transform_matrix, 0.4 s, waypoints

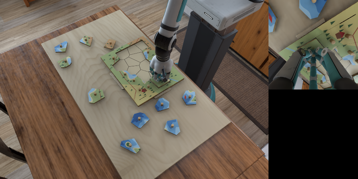R 462 181 55, 0 0 -100, 8 -100 0, 7, tips 0 -11 147, 11 -3 147, 7 10 147, -6 10 148, -11 -4 147. Base. Camera 893 624 907, -28 -45 -85, -83 55 -1
matrix: 0.996 0.085 -0.002 0.462 0.085 -0.996 0.003 0.181 -0.002 -0.003 -1.000 0.055; gripper: 0.007; thumb: 0.000 -0.011 0.147; index: 0.011 -0.003 0.147; middle: 0.007 0.010 0.147; ring: -0.006 0.010 0.148; little: -0.011 -0.004 0.147
base: 0.000 0.000 0.000

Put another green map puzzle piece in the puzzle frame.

matrix: 0.995 0.100 -0.008 0.461 0.100 -0.995 -0.006 0.181 -0.008 0.005 -1.000 0.050; gripper: 0.000; thumb: 0.001 -0.002 0.142; index: 0.004 -0.001 0.142; middle: 0.001 0.001 0.141; ring: 0.002 -0.002 0.140; little: -0.002 -0.001 0.142
